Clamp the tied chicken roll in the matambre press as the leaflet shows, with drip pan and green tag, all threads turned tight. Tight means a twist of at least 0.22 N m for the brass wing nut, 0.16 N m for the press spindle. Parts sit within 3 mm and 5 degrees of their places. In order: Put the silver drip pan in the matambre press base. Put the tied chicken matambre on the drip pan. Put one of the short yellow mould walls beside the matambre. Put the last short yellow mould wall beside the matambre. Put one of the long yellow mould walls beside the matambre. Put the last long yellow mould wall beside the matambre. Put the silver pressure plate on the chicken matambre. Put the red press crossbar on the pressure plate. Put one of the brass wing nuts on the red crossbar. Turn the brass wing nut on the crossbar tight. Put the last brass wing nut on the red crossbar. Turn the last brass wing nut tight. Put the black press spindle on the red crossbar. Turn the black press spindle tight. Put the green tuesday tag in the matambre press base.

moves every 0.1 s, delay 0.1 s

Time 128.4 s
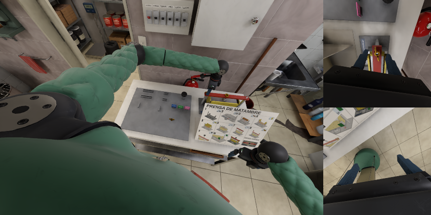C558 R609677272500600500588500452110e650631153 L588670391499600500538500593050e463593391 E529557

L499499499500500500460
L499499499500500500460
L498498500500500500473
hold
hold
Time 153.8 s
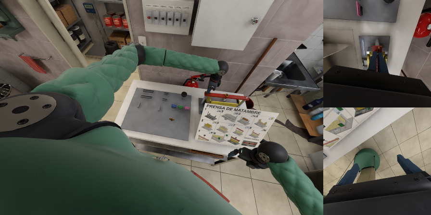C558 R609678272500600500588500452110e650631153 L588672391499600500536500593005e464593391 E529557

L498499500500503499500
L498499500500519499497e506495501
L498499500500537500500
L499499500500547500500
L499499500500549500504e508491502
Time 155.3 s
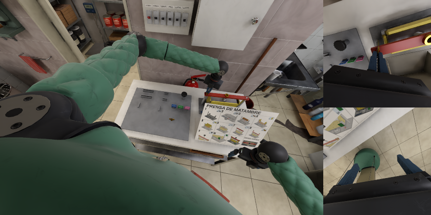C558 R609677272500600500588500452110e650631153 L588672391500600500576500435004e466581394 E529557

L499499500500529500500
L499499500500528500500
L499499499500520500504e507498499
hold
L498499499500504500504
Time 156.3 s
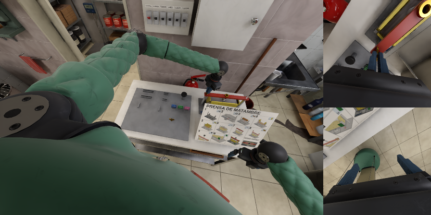C558 R609678272500600500588500452110e650631153 L588672391499600500538500408007e467579394 E529557

hold
L498498500
L498493500
L497484499
L490481496500502500500
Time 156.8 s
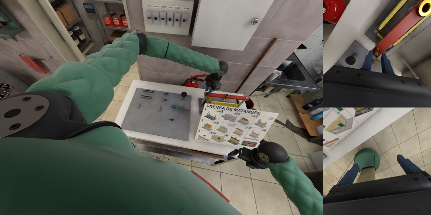C558 R609678272500600500588500452110e650631153 L588672391499600500537500407025e467579394 E529557

L477485492500505500500
L464494488500509500500e473495504
L456502485500511499500e467497503
L451510482500512500500e464502501
L451514480500512500500e465506499
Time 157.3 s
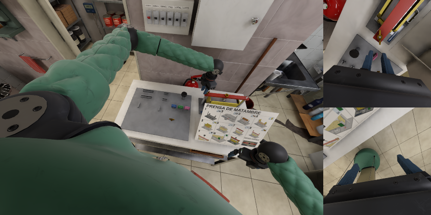C558 R609678272500600500588500452110e650631153 L575667386500600500526500403025e454575397 E529557

L451518479500513500500e465506498
L453519480499512500500e467506497
L452521478499512501500e467507496
L454522477500512500500e469508495
L453523476500511500500e469507494
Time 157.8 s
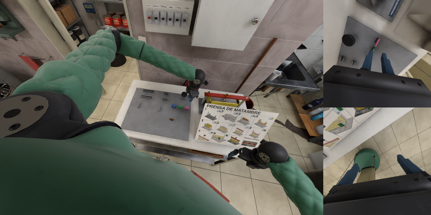C558 R610678272500600500588500452110e650631153 L551676376500600500504500400025e434577396 E529557

L456523476500510500500
L459524475500510501500
L462525473499509500500
L470522474499507500500
L476521475500506500500
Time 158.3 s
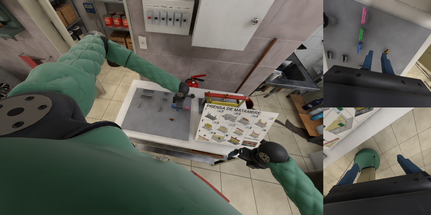C558 R610678272500600500588500452110e651631153 L530689363500600500485500401025e419581392 E529557

L483518478e498509497
L489514482500502500500
L494508487
L497503493
hold
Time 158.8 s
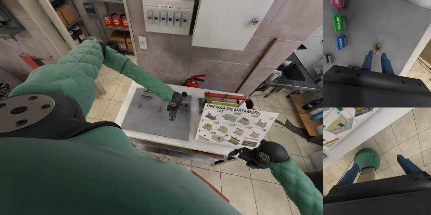C558 R610678272500600500588500452110e651631153 L522698353500600500479500402025e416586390 E529557

hold
L499506500500499500497
L499514500
L499519499500499500500
L499519499500499499500
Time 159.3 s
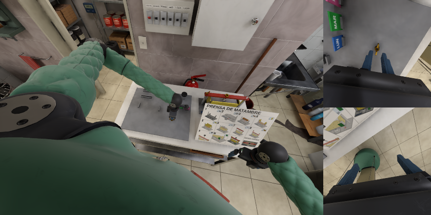C558 R610678272500600500588500452110e651631153 L522701353499600500480500402021e416588390 E529557

L499516499
L498512499
L498507499
hold
L499499500
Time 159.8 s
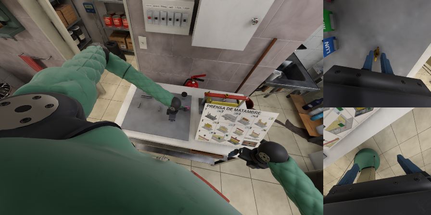C558 R610678272500600500588500452110e651631153 L521709353500600500481500402022e417593388 E529557

hold
L499499500500500500479
hold
hold
hold
hold
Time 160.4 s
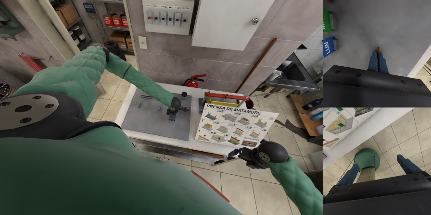C558 R610678272500600500588500452110e651631153 L521709353500600500481500402004e417593388 E529557

hold
L499497500
L500489502
L501481506500499500500
L504474513e501482506
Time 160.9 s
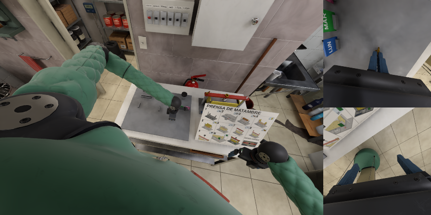C558 R610678272500600500588500452110e651631153 L522707354500600500481500402004e417592388 E529557

L508469520500498500500
L515464524500495500500
L521463525500493500500
L529463525500491500500
L536464525500488500500e527487509
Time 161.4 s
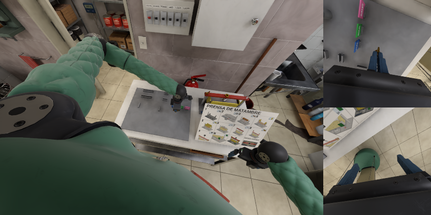C558 R610678272500600500588500452110e651631153 L530690365500600500489500401004e417583391 E529557

L540468522500486500500e533490509
L544470520500484500500e537493508
L546474516501483500500e540496507
L547477514501483500500
L549479513500482500500
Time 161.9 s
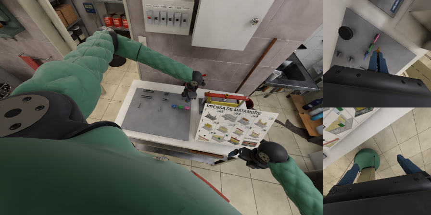C558 R610678272500600500588500452110e650631153 L552675375499600500517500401004e433577395 E529557

L550480511500482499500
L551483509501482499500e548502500
L551485508501481499500e549500499
L552486507500480499500
L551488506500481500500
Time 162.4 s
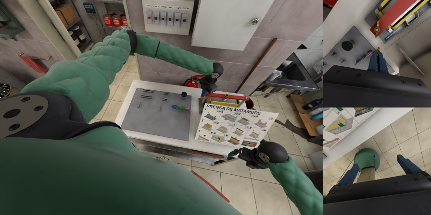C558 R609678272500600500588500452110e650631153 L579666381500600500548500413004e455577396 E529557

L551489505500481500500
L550490504501481500500e551503490
L551491503501481499500e552503488
L551491502501481499500e554504485
L550494501500480499500e555508482
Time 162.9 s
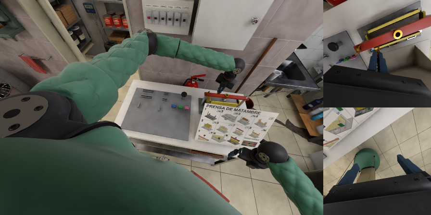C558 R609678272500600500588500452110e650631153 L606662383500600500575500434004e480578392 E529557

L550495501500481499500e555505480
L550496500501481499500
L550496499501481500500
L550497498501480500500
L550498497501481499500
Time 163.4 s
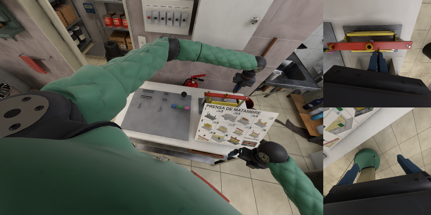C558 R609678272500600500588500452110e649631153 L633660383499600499593501465004e505580382 E529557

L547499496501482499500e557504463
L543501495501483499500e556502461
L536503494501486499500
L528505493501488499500
L516509494501493499500
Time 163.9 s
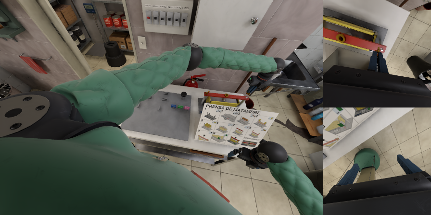C558 R608678272500600500588500452110e649631154 L656662381500600499600500494004e529581367 E529557

L505512497501497500500
L498509499
hold
L498498499500500499500
hold
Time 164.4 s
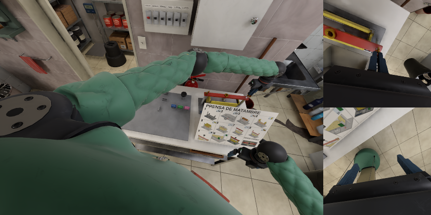C558 R608678272500600500588500452110e649632154 L659666380500600500600500499004e535584361 E529557

L499499499
L499502499
L498506498
L498507498
L498506499
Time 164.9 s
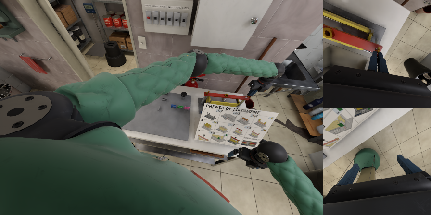C558 R608678272500600500588500452110e649631154 L659668380500600500600500499004e535585361 E529557

L498505500
L497506500
hold
hold
hold
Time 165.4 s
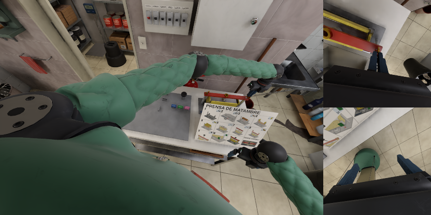C558 R608678273500600500588500452110e649632155 L660670380501600501600499499004e536586360 E529557

L497502500
L497498500
L497493500
L497490500
L497490499
